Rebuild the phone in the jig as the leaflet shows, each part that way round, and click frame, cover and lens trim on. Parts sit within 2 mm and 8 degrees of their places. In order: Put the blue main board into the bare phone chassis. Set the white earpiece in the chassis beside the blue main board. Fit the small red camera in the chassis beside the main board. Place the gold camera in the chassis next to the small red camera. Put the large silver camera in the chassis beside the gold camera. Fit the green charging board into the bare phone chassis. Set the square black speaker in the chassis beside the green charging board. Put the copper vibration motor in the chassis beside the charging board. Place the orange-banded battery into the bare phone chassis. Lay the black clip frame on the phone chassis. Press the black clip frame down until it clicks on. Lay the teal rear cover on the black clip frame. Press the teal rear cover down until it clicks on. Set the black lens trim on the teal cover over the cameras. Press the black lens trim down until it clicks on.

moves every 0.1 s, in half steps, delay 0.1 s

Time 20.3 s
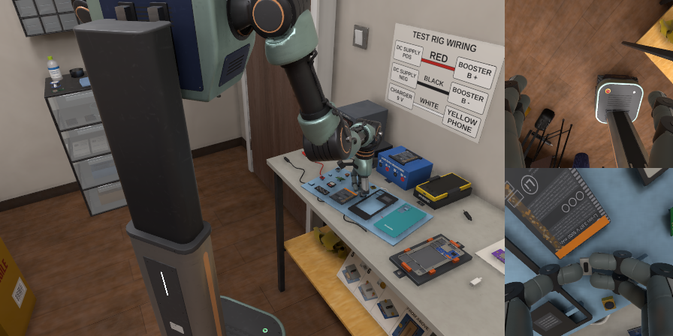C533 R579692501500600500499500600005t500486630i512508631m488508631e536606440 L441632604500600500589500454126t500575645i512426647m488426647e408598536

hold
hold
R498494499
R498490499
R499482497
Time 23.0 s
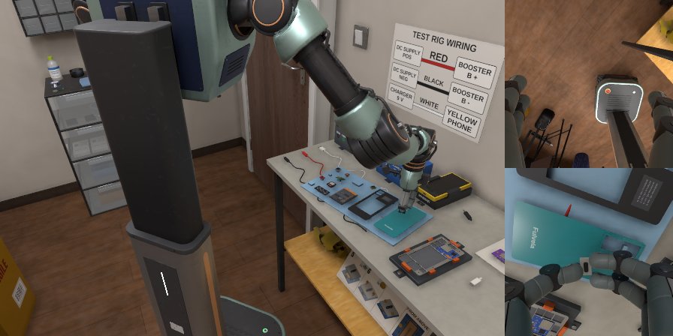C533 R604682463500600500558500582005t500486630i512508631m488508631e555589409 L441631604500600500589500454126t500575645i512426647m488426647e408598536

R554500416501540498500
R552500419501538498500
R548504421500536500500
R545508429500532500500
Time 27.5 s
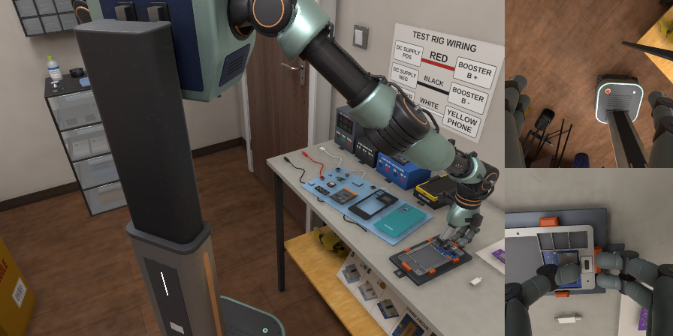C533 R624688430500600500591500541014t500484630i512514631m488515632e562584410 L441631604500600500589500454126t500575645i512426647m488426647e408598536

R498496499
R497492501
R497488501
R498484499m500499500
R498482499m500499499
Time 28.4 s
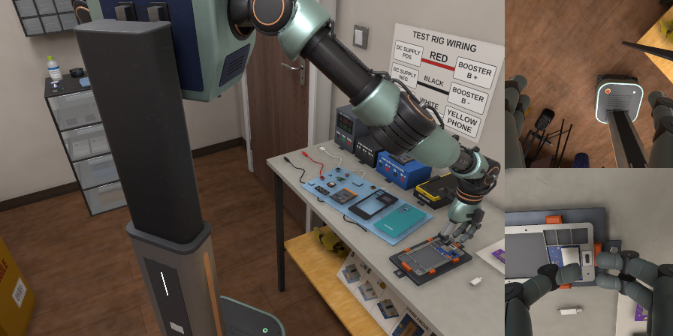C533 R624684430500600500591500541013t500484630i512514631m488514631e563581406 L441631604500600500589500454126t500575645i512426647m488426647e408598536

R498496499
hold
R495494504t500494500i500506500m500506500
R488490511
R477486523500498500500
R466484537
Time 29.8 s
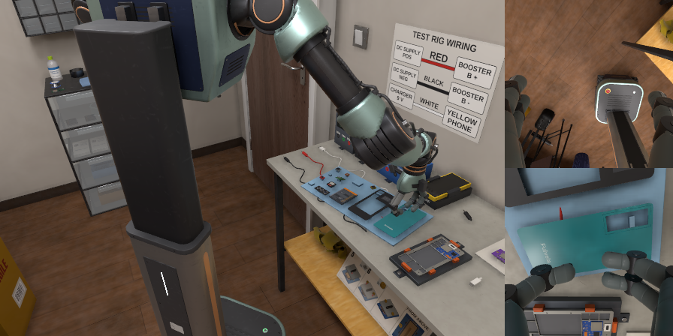C533 R599681462500600500588500547025t500478630i512520631m488520631e555588405 L441631604500600500589500454126t500575645i512426647m488426647e408598536

R427498588500496500500
R428498586500496500500
R427498588500496500500
R428498586500494500500
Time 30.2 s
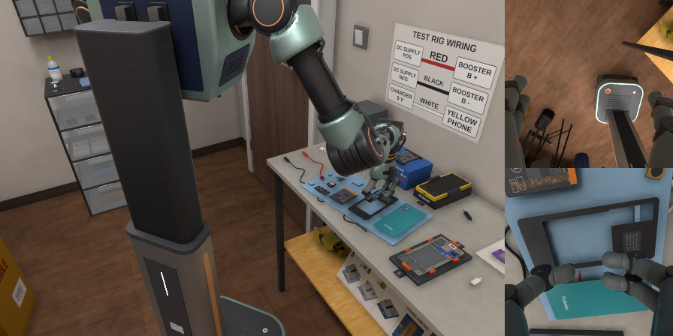C533 R585682480500600500587500550025t500478630i512520631m488520631e545598415 L441631604500600500589500454126t500575645i512426647m488426647e408598536

R427498588500494500500
R429498585500496500500
R428498586500496500500
R426498585500494500500
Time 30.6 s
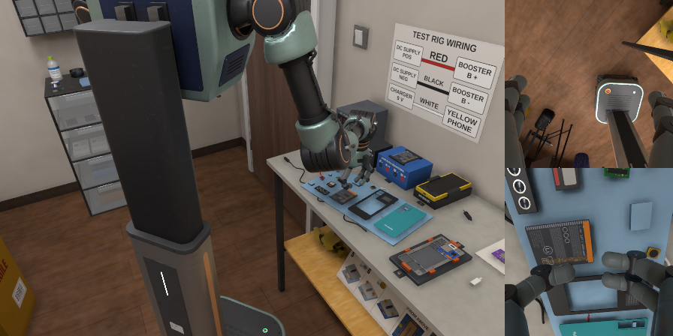C533 R571682499500600500585500553025t500478630i512520631m488520631e533607429 L441631604500600500589500454126t500575645i512426647m488426647e408598536

R427500584
R434502576500496500500
R444504566500496500500
R454506554
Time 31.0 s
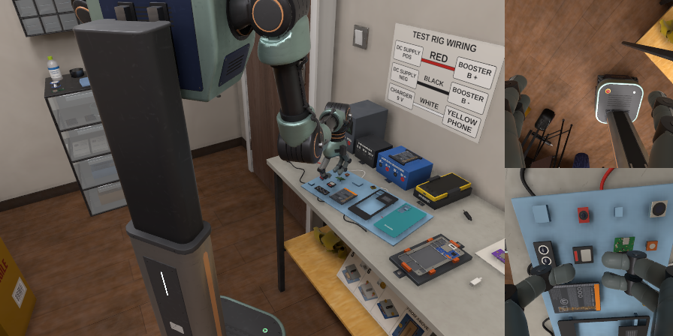C533 R557682516500600500583500556025t500478630i512520631m488520631e521610445 L441632604500600500589500454126t500575645i512426647m488426647e408598536

R467510538503498499500
R479510524
R489508512500498500500
R496506502
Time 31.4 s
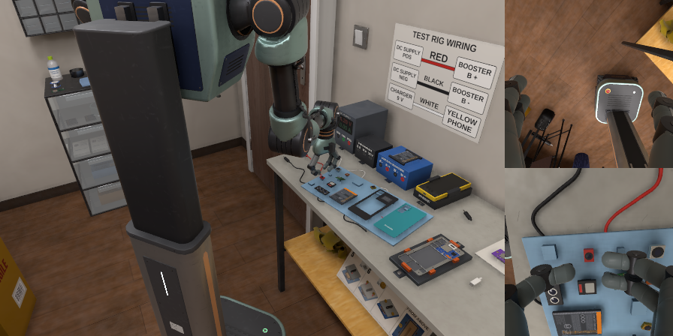C533 R551684523500600500582500557025t500478630i512520631m488520631e515609453 L441632604500600500589500454126t500575645i512426647m488426647e408598536

hold
hold
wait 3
R501500498
hold
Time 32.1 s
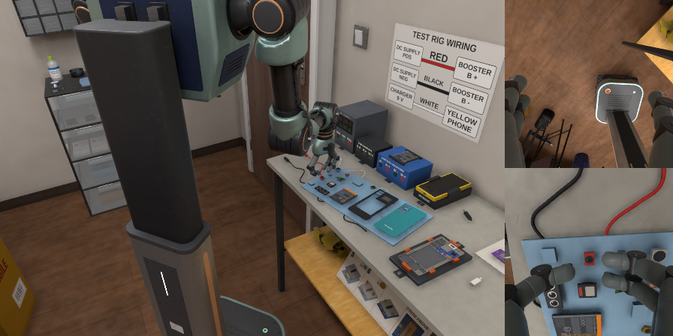C533 R550685524500600500582500557025t500478630i512520631m488520631e515609455 L441632604500600500589500454126t500575645i512426647m488426647e408598536

hold
R499498497
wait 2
R501512498t500507500i500495500m500495500
R504524498500498500500
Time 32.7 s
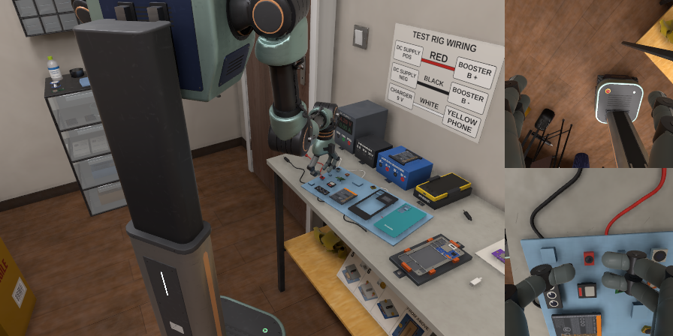C533 R551685524500600500582500557025t500478630i512520631m488520631e515609454 L441632604500600500589500454126t500575645i512426647m488426647e408598536

R504524498i500495500m500495500
R501516498t500503500i500495500m500495500
Rt500502500i500495500m500495500
Rt500503500i500495500m500495500
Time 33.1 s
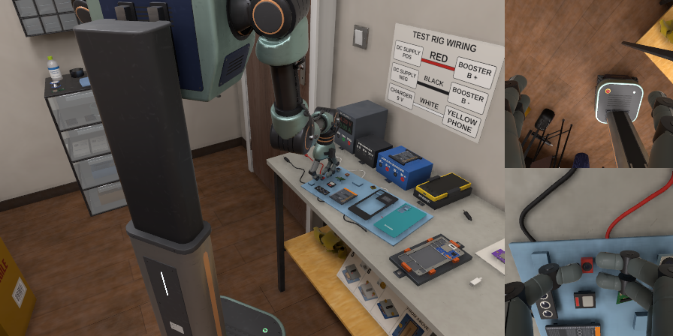C533 R551690524500600500582500558011t500485630i512514631m488514631e516608456 L441632604500600500589500454126t500575645i512426647m488426647e408598536

Rt500504500i500495500m500495500
Rt500504500i500495500m500495500
Rt500500499i500499499m500499499
Rt500502497i500498498m500498498
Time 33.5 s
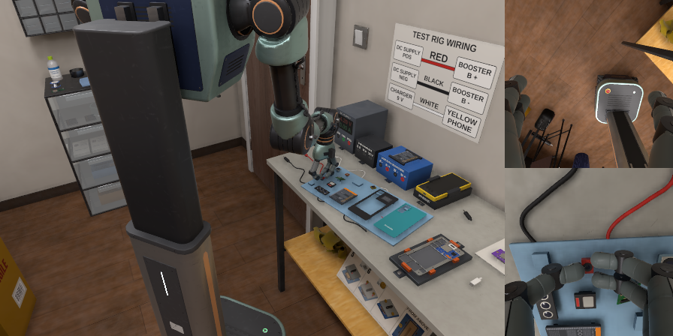C533 R551690524500600500582500558006t500487631i512510632m488510632e516608456 L441631604500600500589500454126t500575645i512426647m488426647e408598536

Rt500503496i500497497m500497497
Ri500498498m500498498
Rt500504498i500497499m500497499
hold
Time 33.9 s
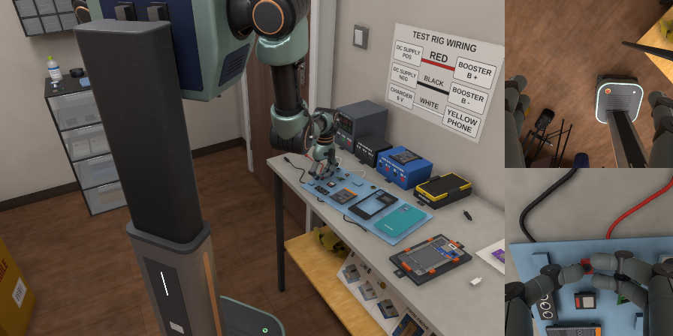C533 R551690524500600500582500558006t500486629i512510630m488510630e516608456 L441632604500600500589500454126t500575645i512426647m488426647e408598536

hold
hold
R501494498
R501488498
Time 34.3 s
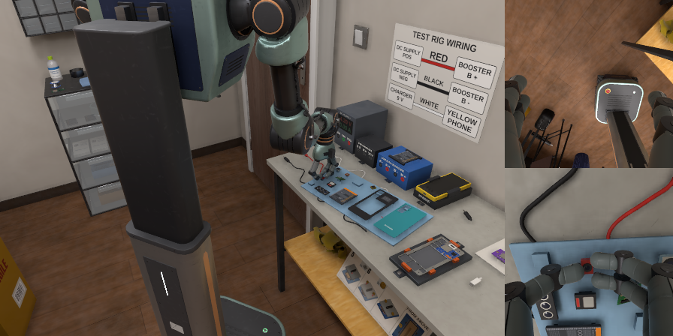C533 R551690524500600500582500558006t500487630i512510631m488510631e516608456 L441632604500600500589500454126t500575645i512426647m488426647e408598536

R499482497
R498480499
R498486499
R500492500
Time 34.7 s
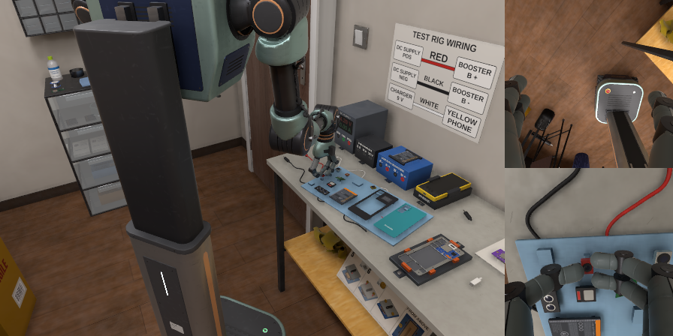C533 R551687524500600500582500558006t500487630i512510631m488510631e516609455 L441632604500600500589500454126t500575645i512426647m488426647e408598536

hold
hold
R505494489
R513488477
R524480461500502500500
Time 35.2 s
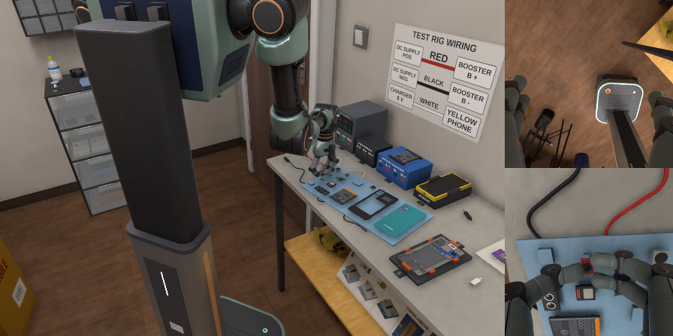C533 R551686523500600500582500558006t500487630i512510631m488510631e516609454 L441632604500600500589500454126t500575645i512426647m488426647e408598536

R533478447
R548480431500504500500
R556486417500506500500
R561494409500506500500
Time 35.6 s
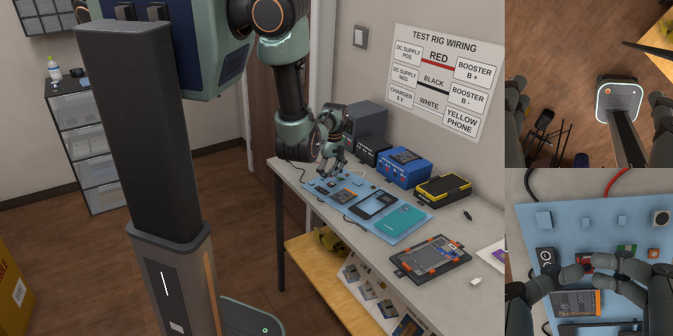C533 R558682514500600500582500557006t500487630i512510631m488510631e520610445 L441632604500600500589500454126t500575645i512426647m488426647e408598536

R563498405502506501500
R566498405500506500500
R566498402500506500500
R566500402500506500500
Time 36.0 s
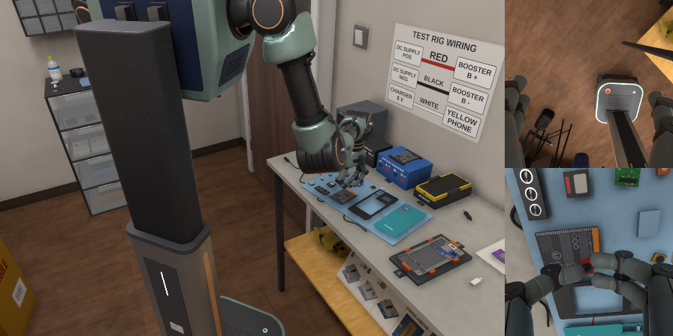C533 R571682495500600500585500553006t500487630i512510631m488510631e532607427 L441631604500600500589500454126t500575645i512426647m488426647e408598536

R566498402500504500500
R565498404500506500500
R565498404500506500500
R565498404500506500500
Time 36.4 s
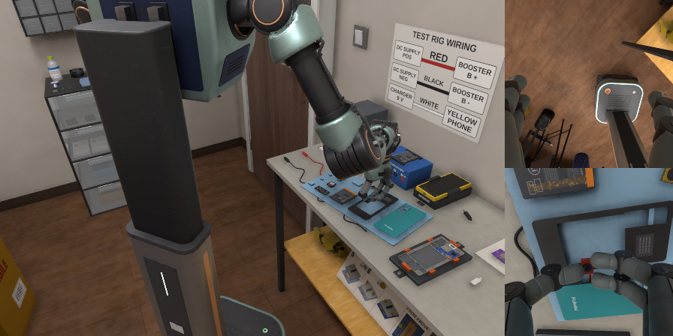C533 R584682474500600500587500550006t500487630i512510631m488510631e544597410 L441631604500600500589500454126t500575645i512426647m488426647e408598536

R563498405500506500500
R563500405500506500500
R563502405500504500500
R560504407500504500500
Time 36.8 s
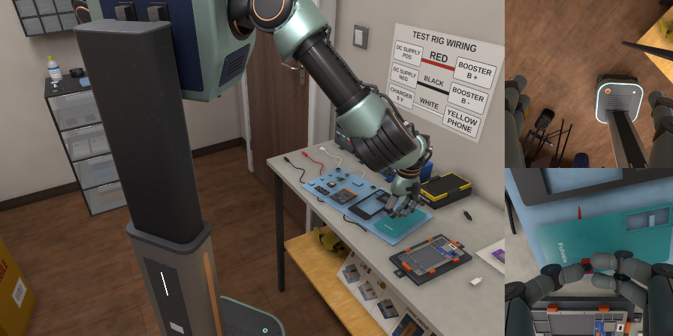C533 R597682455500600500589500546006t500487630i512510631m488510631e554585400 L441631604500600500589500454126t500575645i512426647m488426647e408598536

R554508416500504500500
R544512431501504498500
R535514444501504498500
R522514464
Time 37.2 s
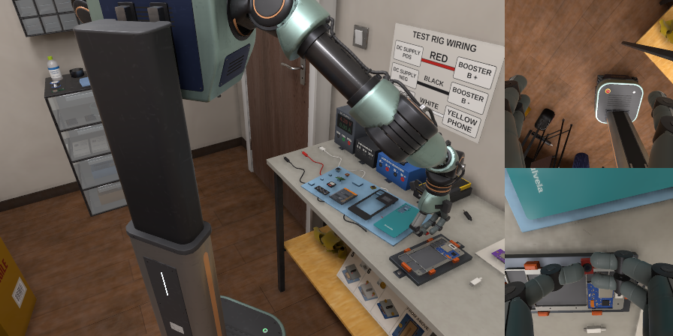C533 R609684438500600500590500543006t500487630i512510631m488510631e559578397 L441631604500600500589500454126t500575645i512426647m488426647e408598536

R511512481498502499500
R503510492
R499506497
hold
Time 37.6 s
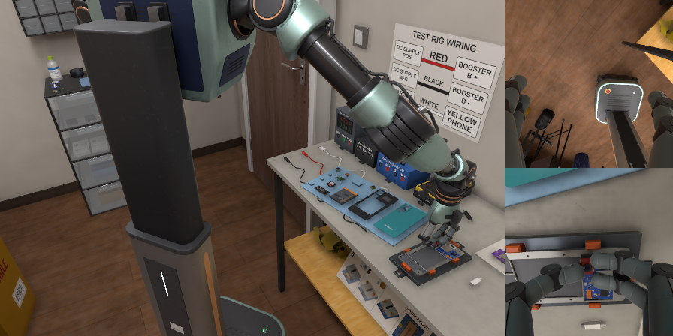C533 R613687433500600500591500542006t500487630i512510631m488510631e559580399 L441631604500600500589500454126t500575645i512426647m488426647e408598536

hold
hold
hold
Rt500503499i500496498m500496498
R497496501
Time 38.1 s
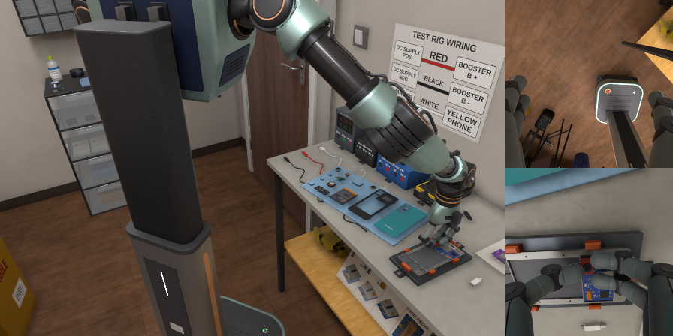C533 R613688432500600500591500542006t500487630i512510631m488510631e559580399 L441631604500600500589500454126t500575645i512426647m488426647e408598536

hold
hold
hold
R498500499
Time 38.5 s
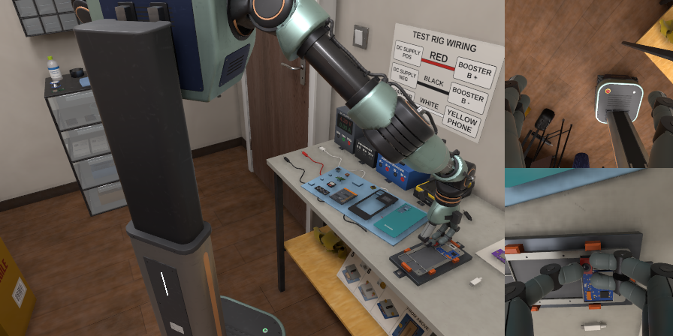C533 R613687433500600500591500542006t500486631i512509631m488509631e559580399 L441631604500600500589500454126t500575645i512426647m488426647e408598536

R498502499
R497504501
R497502501
R497502501
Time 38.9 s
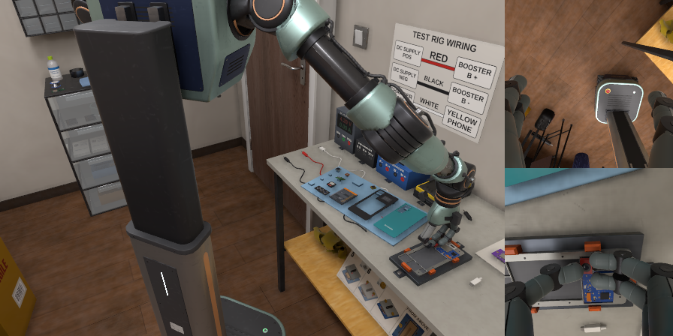C533 R613688433500600500591500542006t500486631i512509631m488509631e558581400 L441631604500600500589500454126t500575645i512426647m488426647e408598536

Rt500505497i500498498
hold
hold
Rt500502499i500499500m500499499
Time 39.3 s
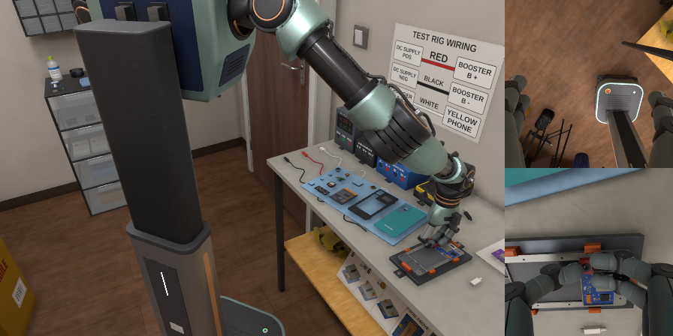C533 R613689433500600500591500542006t500486631i512509630m488509631e558581400 L441631604500600500589500454126t500575645i512426647m488426647e408598536

Rt500499500i500499500m500499500
R498498499t500498500i500501500m500501500
Rt500497500i500503500m500503500
Ri500506500m500506500
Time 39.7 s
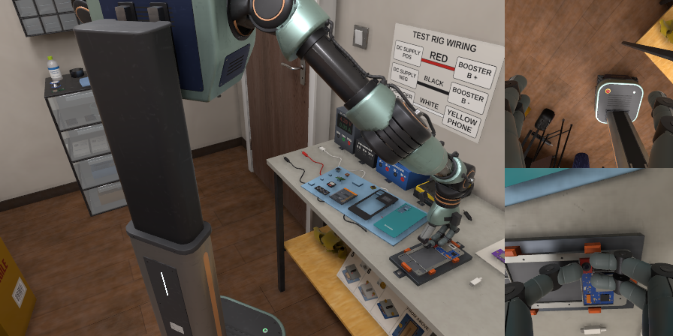C533 R613689433500600500591500542007t500485631i512509631m488509631e558582400 L441631604500600500589500454126t500575645i512426647m488426647e408598536

Rt500499499
Rt500500499i500503500m500503500
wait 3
R498496499
R498492499
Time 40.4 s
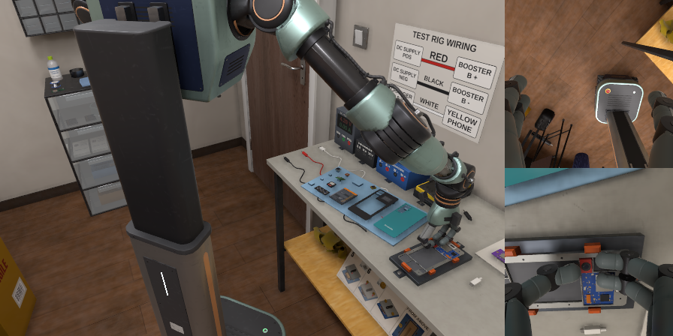C533 R613689433500600500591500542014t500484630i512514631m488515631e558582400 L441631604500600500589500454126t500575645i512426647m488426647e408598536

R498488499
R497482498t500501500
R497480501
R497480501
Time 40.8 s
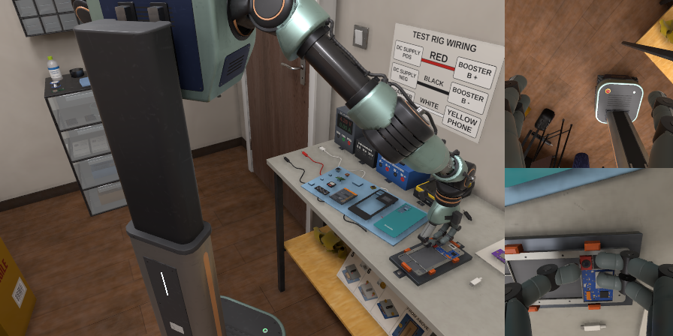C533 R613687433500600500591500542014t500484630i512514631m488515631e559580399 L441631604500600500589500454126t500575645i512426647m488426647e408598536

R497484501
hold
hold
hold
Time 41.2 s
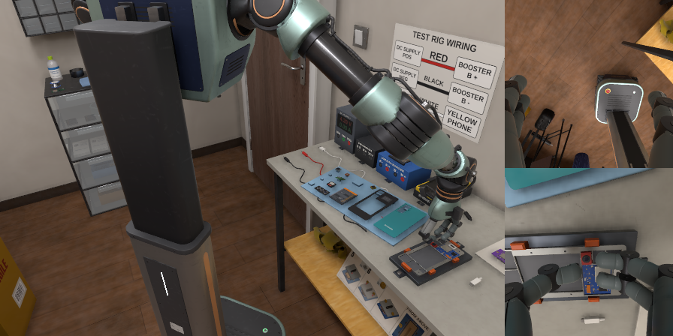C533 R613684433500600500591500542013t500484630i512514631m488515631e560577397 L441631604500600500589500454126t500575645i512426647m488426647e408598536

R494494508t500492500i500508500m500508500
R491488518
R487484534500502500500
R482484553500504500500
